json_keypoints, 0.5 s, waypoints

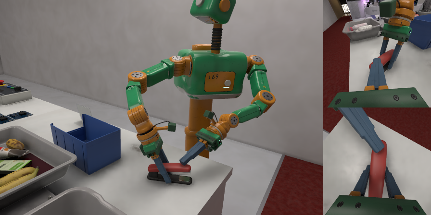R 426 -279 16, 15 42 -90, 94 -34 0, 37. L 435 -230 72, 42 -82 -40, -89 -45 -1, 0. Camera 1065 -416 483, -93 16 -33, 16 99 2
{"right": {"points": [407.6, -328.3, 123.9, 398.7, -268.9, 16.2, 452.7, -288.2, 16.3]}, "left": {"points": [384.9, -132.1, 120.3, 425.8, -234.6, 72.1, 443.7, -225.6, 72.4]}}

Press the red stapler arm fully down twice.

{"right": {"points": [407.2, -328.4, 124.4, 416.5, -275.7, 16.5, 435.4, -282.4, 16.7]}, "left": {"points": [385.8, -131.0, 109.9, 427.7, -232.7, 60.8, 445.5, -223.5, 61.0]}}
